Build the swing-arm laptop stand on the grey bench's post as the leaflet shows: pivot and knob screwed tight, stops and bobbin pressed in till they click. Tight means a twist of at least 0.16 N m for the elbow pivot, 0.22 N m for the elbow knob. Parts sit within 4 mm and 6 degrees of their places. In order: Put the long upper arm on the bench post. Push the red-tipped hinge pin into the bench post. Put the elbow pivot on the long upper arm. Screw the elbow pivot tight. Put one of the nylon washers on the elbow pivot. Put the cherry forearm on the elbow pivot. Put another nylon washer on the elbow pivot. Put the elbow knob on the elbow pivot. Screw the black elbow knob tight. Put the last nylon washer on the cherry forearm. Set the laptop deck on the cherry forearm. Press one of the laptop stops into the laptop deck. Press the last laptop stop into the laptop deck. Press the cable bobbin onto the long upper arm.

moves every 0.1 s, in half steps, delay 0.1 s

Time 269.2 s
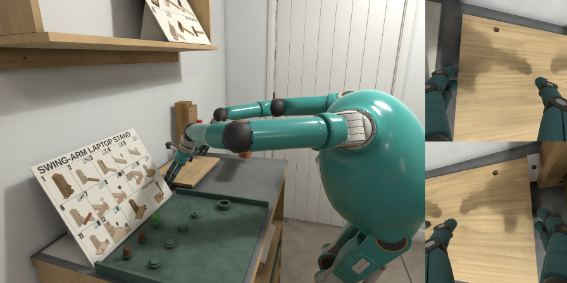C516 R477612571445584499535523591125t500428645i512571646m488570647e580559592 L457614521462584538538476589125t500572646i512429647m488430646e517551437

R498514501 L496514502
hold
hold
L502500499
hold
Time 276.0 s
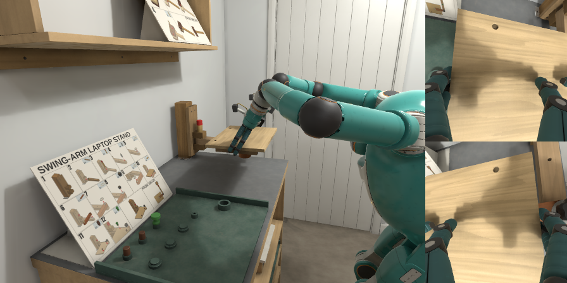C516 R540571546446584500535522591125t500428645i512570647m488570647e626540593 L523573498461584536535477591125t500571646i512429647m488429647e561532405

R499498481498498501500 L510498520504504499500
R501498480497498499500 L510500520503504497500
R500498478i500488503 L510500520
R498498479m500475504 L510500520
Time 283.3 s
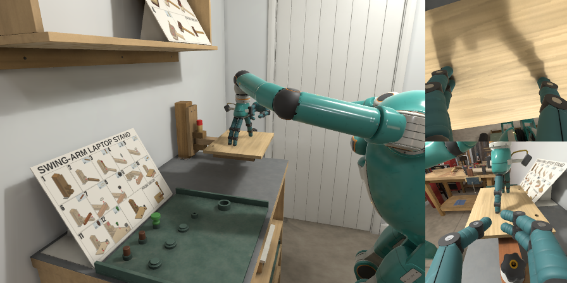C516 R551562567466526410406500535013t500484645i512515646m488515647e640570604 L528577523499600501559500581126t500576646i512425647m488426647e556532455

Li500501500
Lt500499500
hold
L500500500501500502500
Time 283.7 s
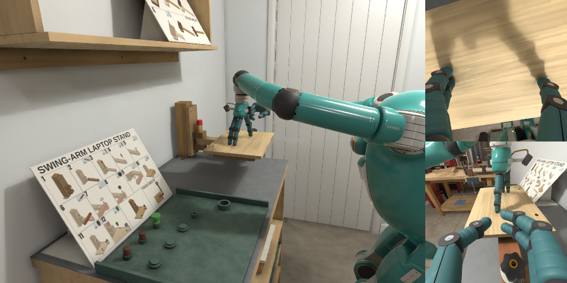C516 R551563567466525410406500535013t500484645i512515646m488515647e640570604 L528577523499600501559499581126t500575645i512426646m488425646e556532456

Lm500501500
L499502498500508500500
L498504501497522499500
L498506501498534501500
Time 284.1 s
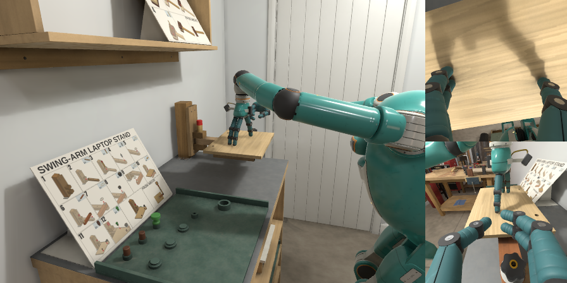C516 R551562567466525410406500535013t500484645i512515646m488515647e640570604 L528577523499600501561499580126t500575645i512426646m488426647e556532455

L500506500498538501500
L499504498498538501500
L498506501498538501500
L498506501497540499500t500498501m500499500
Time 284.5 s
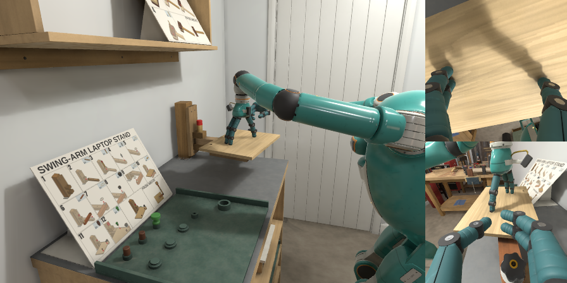C516 R551562567466526410406500535013t500484645i512515646m488515647e640570604 L528577523499600501581500558126t500576645i512426646m488426646e556533456

L498506501497540499500
L498508501498540501500
L500506500500540500500
L500506500500538500500
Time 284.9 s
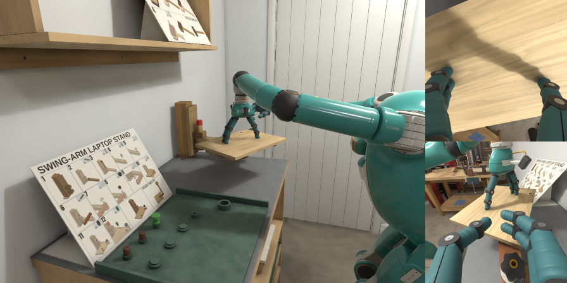C516 R551563567466525410406500535013t500484645i512515646m488515647e640570604 L528577523499600501595501532126t500576645i512426646m488425646e556534456

L497508499498538501500t500498501i500501501m500501501
L498506501498540501500
L498506501498540501500
L498508501498538501500m500502500
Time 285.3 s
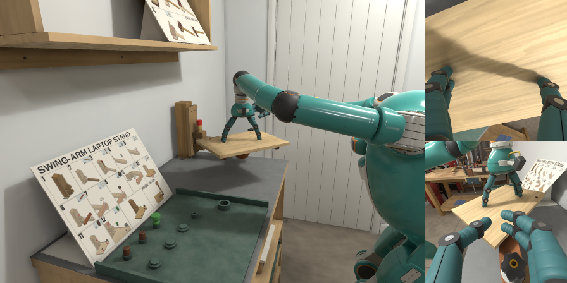C516 R551563567466525410406500535013t500484645i512515646m488515647e640570604 L527577523499600501600501503126t500575645i512425647m488425647e556534456

L500508500498538501500
L500506500497540499500t500498501
L498506501497540499500
L498508501500538500500i500502501
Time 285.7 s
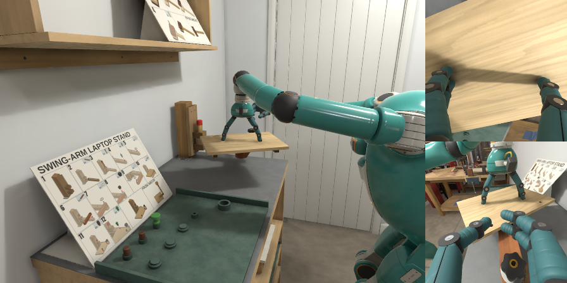C516 R551563567466525410406500535013t500484645i512515646m488515647e640570604 L527577523499600501597501478126t500575645i512425647m488426646e556535457

L500508500500538500500
L500506500498540501500
L500508500498540501500m500502501
L498508501497540499500
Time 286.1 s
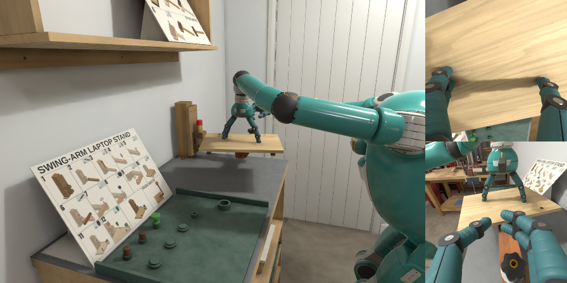C516 R551562567466525410406500535013t500484645i512515646m488515647e640570604 L527577524498600501585502447126t500575646i512425647m488426646e556535457

L498508501497540499500i500503500
L501508502498538501500
L501506502500538500500
L500506500499540498500i500503501m500501501
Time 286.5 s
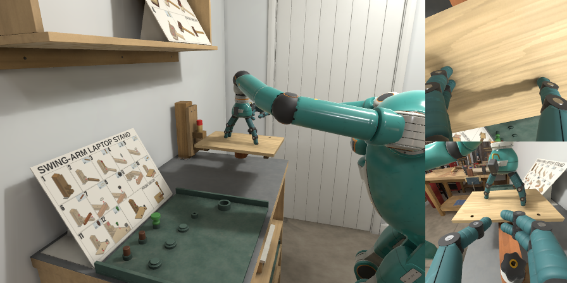C516 R551562567466526410406500535013t500484645i512515646m488515647e640570604 L527577524498600501569502428126t500575646i512426646m488426647e556536457

L498506501497540499500
L498508501497540499500
L501506502497538499500
L501506502497538499500
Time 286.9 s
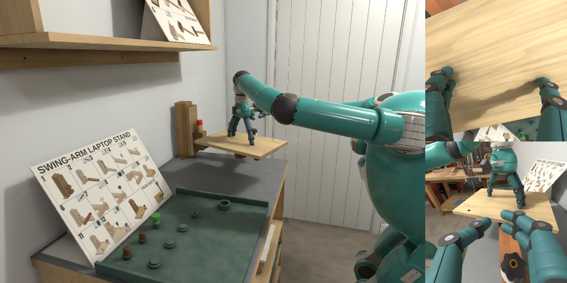C516 R551562567466526410406500535013t500484645i512515646m488515647e640570604 L527577524498600501542502409126t500575646i512426646m488426647e556536457

L501508502498540501500i500502502
L500508500497540499500
L500506500497540499500
L501508502497540499500
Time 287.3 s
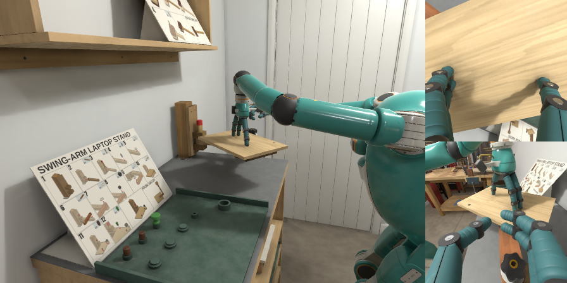C516 R551562567466526410406500535013t500484645i512515646m488515647e640570604 L527577524498600501517502402126t500575646i512426647m488427647e556537457

L501508502497540499500
L501508502497538499500i500501500m500500499
L500508500497538499500
L500508500496540500500m500499499
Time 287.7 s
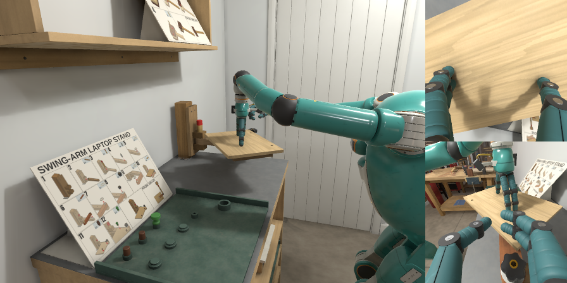C516 R551562567466526410406500535013t500484645i512515646m488515647e640570604 L527577524498600502485501401126t500575646i512427647m488427647e556537457

L500508500496540501500
L501508502498540501500m500499500
L501508502497540499500i500500499
L498506501497540499500
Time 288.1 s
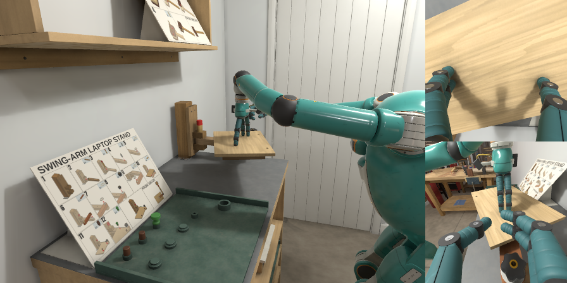C516 R551562567466526410406500535013t500484645i512515646m488515647e640570604 L527577524498600502457501410126t500575646i512427647m488426646e556538457

L499506503498540501500
L501506502498532501500i500499500
L501506502498516501500
hold
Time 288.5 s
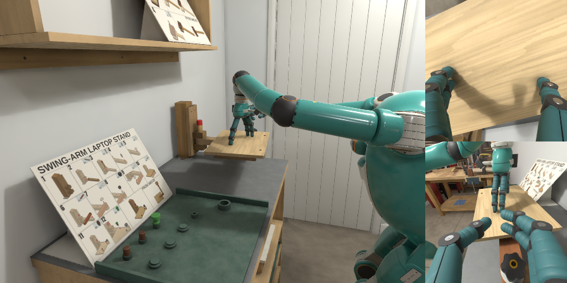C516 R551562567466526410406500535013t500484645i512515646m488515647e640570604 L527577524499600502436500423126t500575646i512427646m488426646e556538457

hold
L501500502t500499500
L501490502
L501474502i500499501
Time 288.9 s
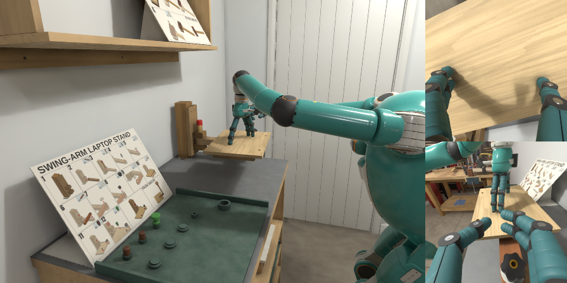C516 R551563567466526410406500535013t500484645i512515646m488515647e640570604 L527576524498600501436500423126t500574646i512426646m488426646e556538457

L500462500t500501500
L502468499i500501500
L499478498t500496500i500506500m500505500e505476502
R499502498 L495492487498496501500t500488500i500513500m500513501
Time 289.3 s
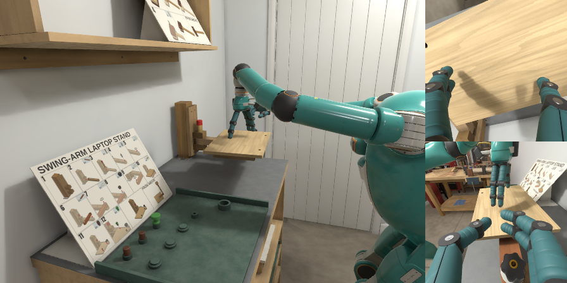C516 R551562567466526410406500535013t500484645i512515646m488515647e640570604 L527569524498600501436500424126t500573646i512428647m488427647e557533459

R500500496 L489498472500492500500m500512500
R501502493 L478506446500484500500t500491499i500510499m500511499
R501500491 L469506422500476500500t500493499i500510499m500510499e488492427
R501500487500498500500 L463508407500470500500t500494500i500511500m500511500e491486418
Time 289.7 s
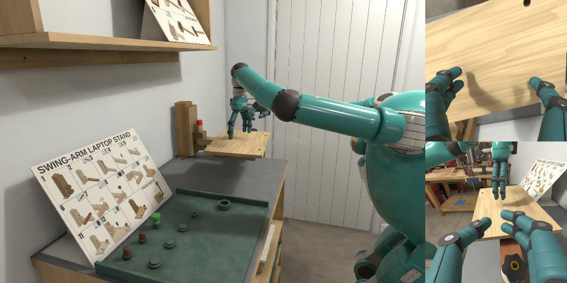C516 R551563566466525410407500536013t500484645i512515646m488515647e641571604 L524570515498600501443499418103t500561646i512441647m488441647e556533453

R502500484 L460506400500468500500t500494500i500512500m500513500
R501504480 L459508398500468500500t500493500i500512500m500513500
R502504478 L458510396499468498500t500492500i500512500m500512500
R502502473500498500500 L459508398499468498500t500492500i500512500m500512500
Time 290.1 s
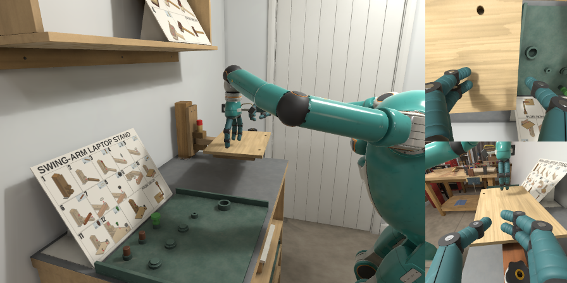C516 R551563562466526409406500535014t500484645i512515646m488515647e641572604 L514571490498600500467499406077t500552646i512457647m488458646e554533430

R503500471 L459508398500468500500t500492500i500512500m500512500
R503502469500498500500 L461512397500468500500t500491500i500512500m500512500e512502433
R502502467500498500500 L465518398500468500500t500491500i500512500m500510500e513500436
R503502464500496500500 L467524397500466500500t500489500i500505500m500505500e516504438
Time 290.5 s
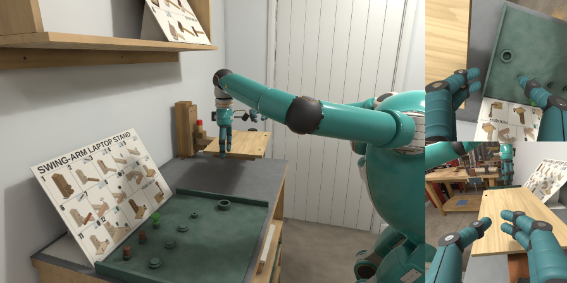C516 R552563555468526409406500533014t500484645i512515646m488515647e641574604 L506574467498600500491500400053t500541646i512471647m488472647e557533416

R503502464 L470528398500466500500t500488500i500504500m500504500
R504504468500498500500 L474536398500468500500t500488500i500502500
R506506472500498500500 L479544401500468500500t500498500i500504500m500503500
R509508484500496500500 L482548402499468498500t500496499i500506499m500505499
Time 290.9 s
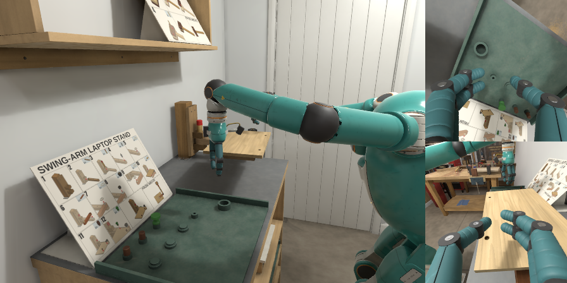C516 R553564548470526408405500531014t500484645i512515646m488515647e640576603 L501582445499600500517500401037t500529646i512475647m488476647e561536403

R510510498500496500500 L485552405499468498500i500501500m500501500
R510510509 L486556406500468500500t500494499i500502499m500502499
R510508513500498500500 L486554406500468500500t500498500i500497500m500498500
R506506510 L488552410500470500500
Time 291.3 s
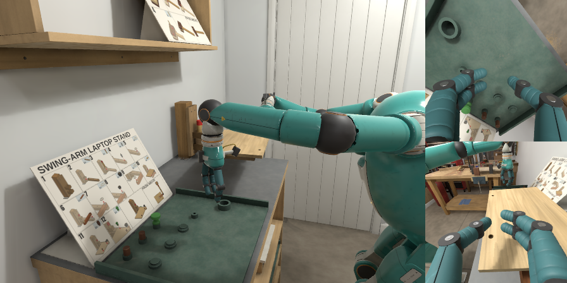C516 R555566549472526408404500529014t500484645i512515646m488515647e642577603 L498593424500600500540500408031t500525645i512478646m488478646e565540394

R503506507 L489546420500474500500
R501504508 L492534443500480500500
L495520465500488500500m500499501
L498510484498494501500
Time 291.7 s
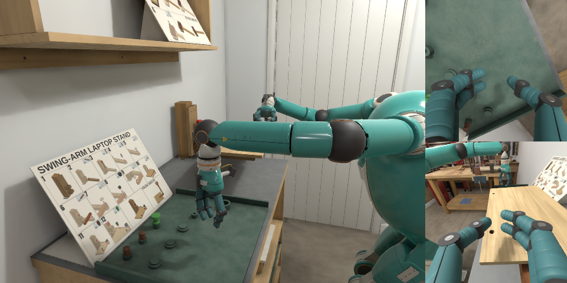C516 R556566550472526408404500529014t500484645i512515646m488515647e642577603 L496601411500600500554500416033t500526645i512475646m488476646e567542390

hold
hold
hold
B503502499
B511508497
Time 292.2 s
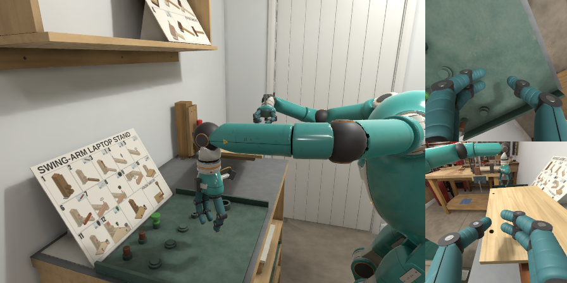C516 R556566550472526408404500529014t500484645i512515646m488515647e642577603 L496601410500600499555499416033t500526645i512475646m488475647e567542390

R498502501 B523515494
B535522490
B543527488
B547530487
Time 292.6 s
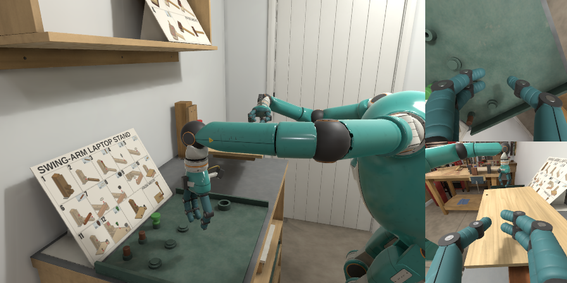C516 R544566552470526408405500531014t500484645i512515646m488515647e629577603 L481601413499600499553500415033t500526645i512475646m488475647e548542392

B547531487
B543528488
B536523490
B526517493
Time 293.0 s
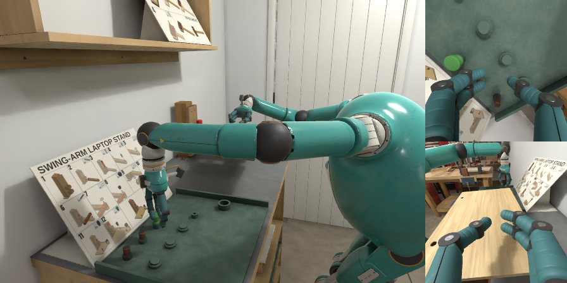C516 R522567554466526410406500535014t500484645i512515646m488515647e611577603 L454602418500600499549499413033t500526645i512475646m488475647e522542394

B515510496
hold
hold
hold
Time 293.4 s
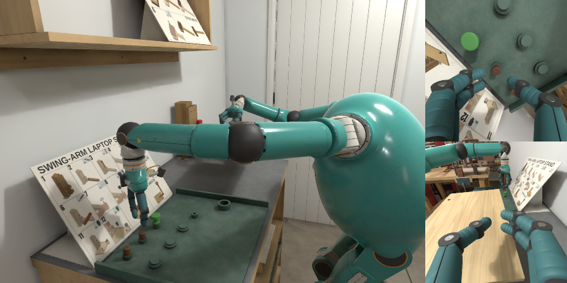C516 R517567556465526410407500536014t500484645i512515646m488515647e607577603 L447602420500600499548499413033t500526645i512475646m488475647e517542395

hold
hold
hold
hold
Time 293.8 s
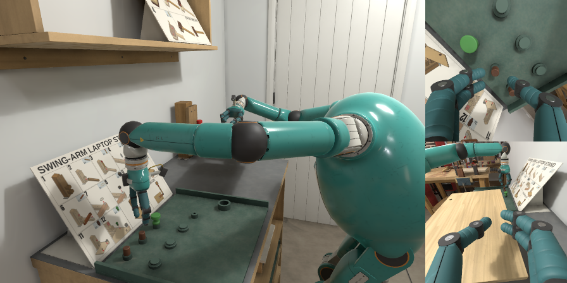C516 R517567556465526410407500536014t500484645i512515646m488515647e607577603 L448601420500600499548499413033t500526645i512475646m488475647e517542395

L496512497t500498501i500503501m500503500
L493526495502500499500t500497500i500502500m500503499
L492540493t500489497i500508498m500509497
L492546493t500497499i500503499m500503499
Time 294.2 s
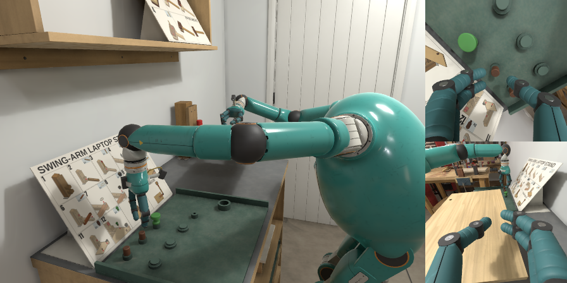C516 R517567556465526410407500536014t500484645i512515646m488515647e607577603 L447604420500600500548500413030t500524646i512477647m488477647e517543396

L496542497t500493498i500506499m500506499
L500532500t500504501i500498501m500497501
L500518500m500497501
L500506500t500505502
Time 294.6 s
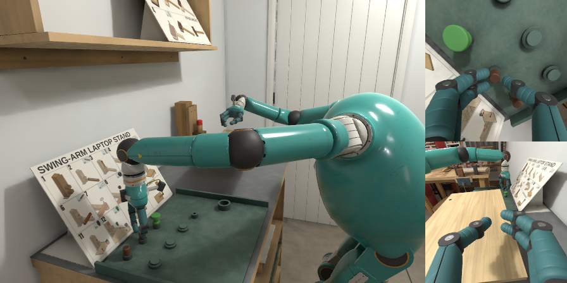C516 R517567556465526410407500536014t500484645i512515646m488515647e607577603 L446613419500600500548500413021t500519644i512481646m488481646e516547396

Lt500502501m500498501
Lt500497501i500504501m500503501
Lt500495500i500504500m500504500
Lt500495500i500505500m500505500
Lt500495500i500506500m500505500
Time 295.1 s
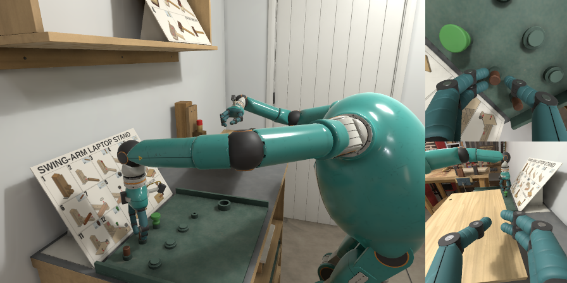C516 R517567556465526410407500536014t500484645i512515646m488515647e607577603 L446613419500600500548500413022t500520646i512482647m488481647e516547396

Lt500495500m500505500
Lt500495500i500505500m500505500
Lt500495500i500506500m500505500
Lt500499499i500502499m500501499
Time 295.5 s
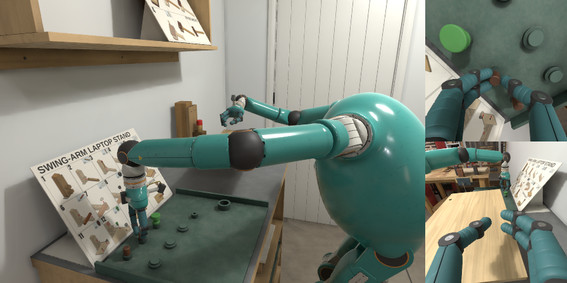C516 R517567556465526410407500536014t500484645i512515646m488515647e607577603 L446613419500600500548500413010t500514646i512487647m488487647e516547396

Lt500489495i500509496m500508496
Lt500478488i500517491m500516492
Lt500472484i500522489m500521490
hold
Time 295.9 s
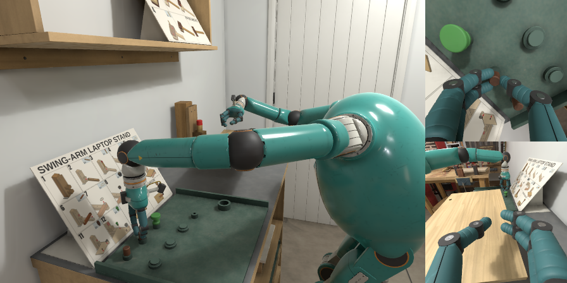C516 R517567556465526410407500536014t500484645i512515646m488515647e607577603 L446613419500600500548500413007t500513645i512489646m488488646e516547396

hold
L500486500m500521490
R500502500 L500472500
L504458503
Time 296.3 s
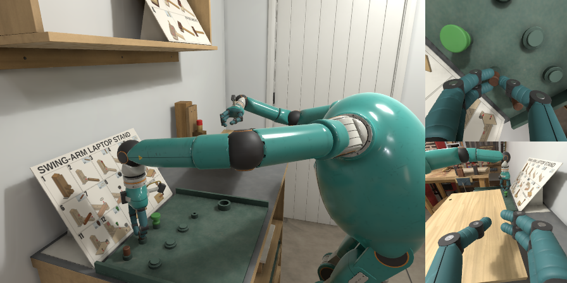C516 R517567556465526410407500536014t500484645i512515646m488515647e607577603 L446611419500600500548500412006t500511644i512489646m488489646e516546396

L510448506
L524444517
R500502500 L540446532
L556446546
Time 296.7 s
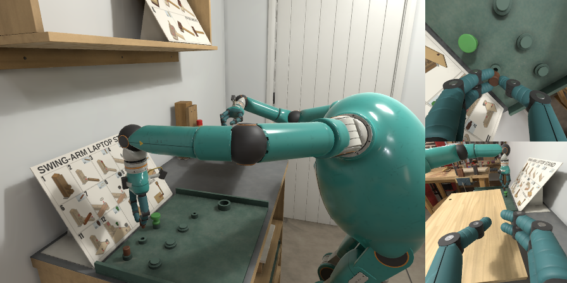C516 R517567556465526410407500536014t500484645i512515646m488515647e607577603 L448602421500600500548500412006t500511644i512489646m488489646e517542394

R500502500 L569446555
R500502500 L574446560
R500502500 L576446561502500499500
R500504500 L576448561502500499500e515474490
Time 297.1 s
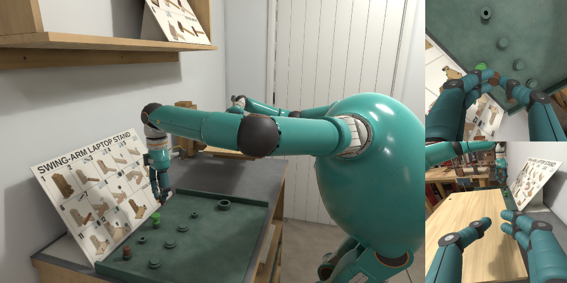C516 R517567556465526410407500536014t500484645i512515646m488515647e607578603 L462590432499600500548500412005t500511644i512489646m488489646e522537389

R500504500 L574448560
R500504500 L574448560500500500500
R500504500 L573450562
R500504500 L574454564
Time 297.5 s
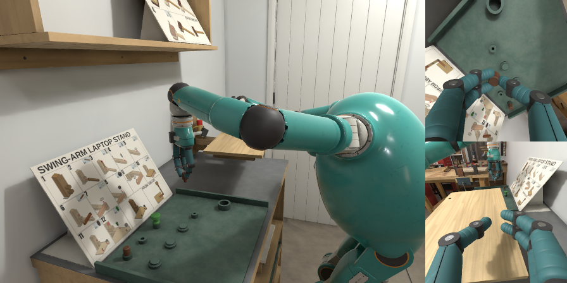C516 R517568556465526410407500536014t500484645i512515646m488515647e608578602 L479579446499600500548500412005t500511644i512489646m488489646e524532388

R500504500 L575458568
R500504500 L574462570502500499500
R500506500 L572468574
R500506500 L571474577e472488556
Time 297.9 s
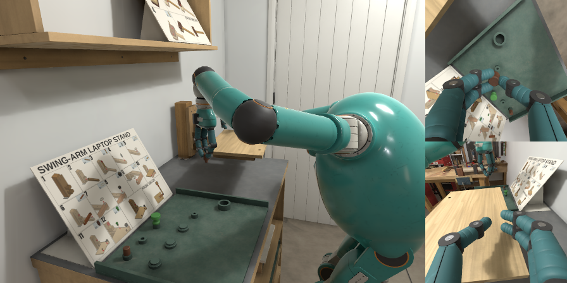C516 R517569556465526410407500536014t500484645i512515646m488515647e608579602 L497568463499600500548501412005t500511644i512489646m488489646e519530397

R498506501 L573478580e471488563
R499504503 L572484583e472490571
R501508502 L570494584500500500500
L566494586
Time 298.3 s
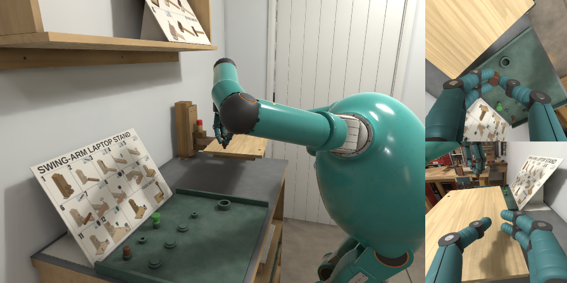C516 R517571556465526410407500536014t500484645i512515646m488515647e608579602 L513564481499600500548501412005t500511644i512489646m488489646e512528413

R500504500 L567498587
L566502586502500499500
R500504500 L565502588
R500504500 L565502588e504482598
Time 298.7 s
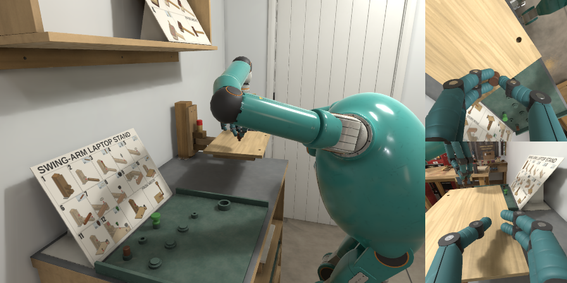C516 R517571556465526410407500536014t500484645i512515646m488515647e608580602 L527564500499600500548501412005t500511644i512489646m488489646e509526435

L567504587
R500502500 L566502586
R500502500 L565502588503500501500t500475486i500522489
L565504588
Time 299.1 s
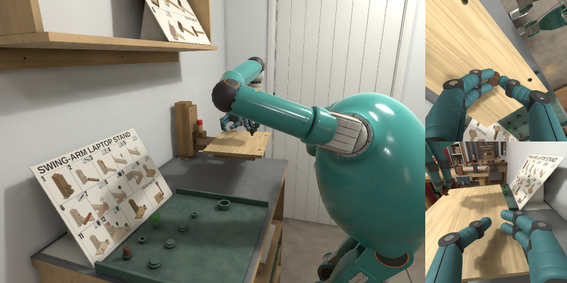C516 R517572556465526410407500536014t500484645i512515646m488515647e608580602 L542564519499600500548501412005t500511644i512489646m488489646e513523457

L563504583
L555504571
R500502500 L543508557
L526516534
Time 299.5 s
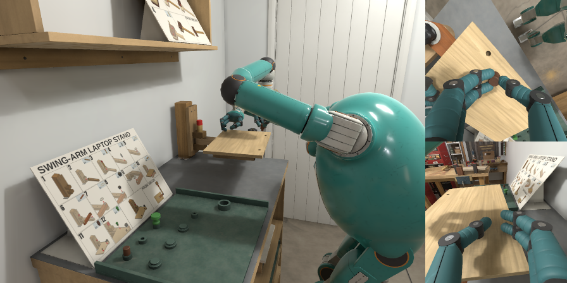C516 R517572556465526410407500536014t500484645i512515646m488515647e608580602 L554565537498600500548501413005t500511644i512489646m488489646e520522475

L511520513
L501514502
hold
hold
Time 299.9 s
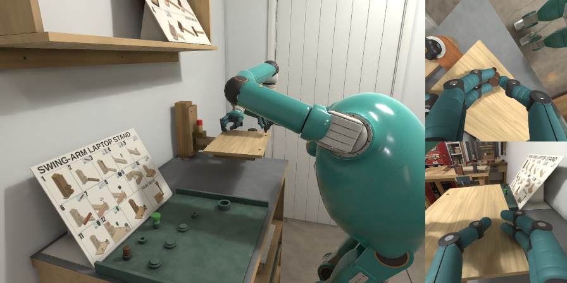C516 R517572556465526410407500536014t500484645i512515646m488515647e608580602 L556569540498600501548502413005t500511644i512490646m488489646e521523477

hold
L500502500
R499502503 L500504500503500501500
R499502503499500498500 L500506500504500503500
R499500503 L500506500504500503500
